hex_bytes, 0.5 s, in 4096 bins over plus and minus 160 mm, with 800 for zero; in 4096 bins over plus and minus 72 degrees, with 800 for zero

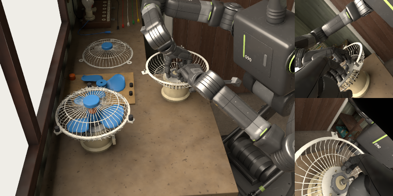R 105 765 1076, 0 100 -1, 81 0 58, 62, tips 15 8 124, 24 85 125, 6 85 125, -10 40 66, -21 39 60. L 148 754 976, -15 90 41, 14 43 -89, 25, tips 15 -27 125, 21 -67 125, 4 -67 125, -12 -68 121, -27 -69 109. Base. Camera 1698, -1 64 77, 100 1 0

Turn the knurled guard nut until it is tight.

7FB80880D7F980AB41ADC80785F7F67FC7B37FE8007C38028018007E97FE8017F3800800800800800800BC6800800800800800800800800800800800800800800800800800800
